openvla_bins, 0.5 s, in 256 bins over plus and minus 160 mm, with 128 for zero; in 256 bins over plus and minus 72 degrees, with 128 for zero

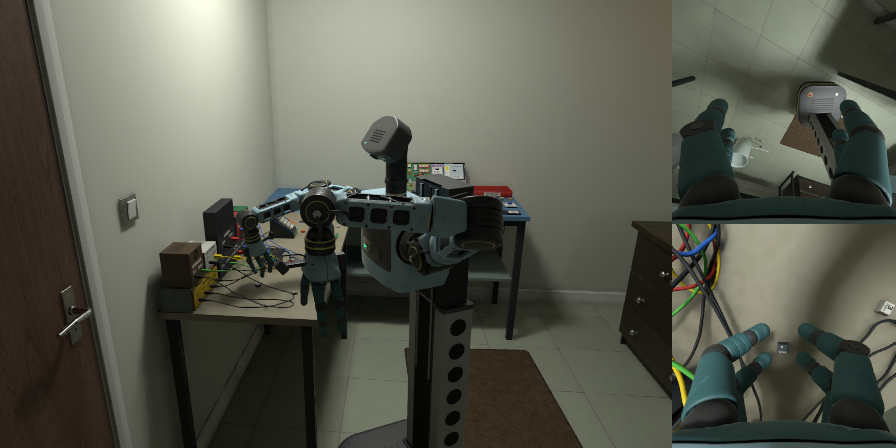R -283 177 1827, 18 87 46, 68 23 -70, 29, tips 19 -22 131, 19 22 131, -19 22 131, -19 -22 131. L -29 178 961, 1 95 31, -34 -29 90, 112, tips 19 66 131, 19 -66 131, -19 -66 131, -19 66 131. Base. Camera 1600, -1 -95 -31

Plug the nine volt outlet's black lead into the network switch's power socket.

128 132 129 128 129 128 65 128 128 128 128 128 128 128 128 128 128 128 128 128 128 128 128 128 128 255 128 128 128 128 128 128 128 128 128 128 128 128 128 128 128
